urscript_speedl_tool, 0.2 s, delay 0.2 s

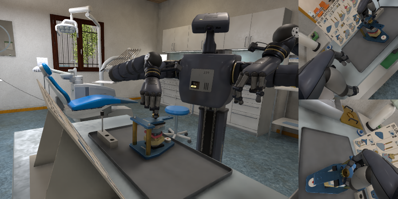R 28 187 654, 0 100 -1, -3 -1 -100, 9, tips 13 29 125, 18 63 126, 6 45 70, -10 42 61, -22 41 56. L 319 103 566, 0 100 0, 93 0 36, 68, tips 15 -5 125, 24 -88 125, 6 -88 126, -10 -40 66, -22 -39 59. Camera 330, 1 20 98, 100 -3 0

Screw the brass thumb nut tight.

speedl(in_tool([0.000, 0.000, 0.000, 0.00, 0.00, 0.00]), a=5) # right
rq_move(214) # right
set_thumb([-0.001, -0.022, -0.001]) # right
set_index([-0.005, 0.025, -0.001]) # right
set_middle([0.000, 0.000, 0.000]) # right
set_ring([0.000, 0.000, 0.000]) # right
set_little([0.000, 0.000, 0.000]) # right
speedl(in_tool([0.000, 0.000, 0.000, 0.00, 0.00, 0.00]), a=5) # left
rq_move(74) # left
set_thumb([0.000, 0.000, 0.000]) # left
set_index([0.000, 0.000, 0.000]) # left
set_middle([0.000, 0.000, 0.000]) # left
set_ring([0.000, 0.000, 0.000]) # left
set_little([0.000, 0.000, 0.000]) # left
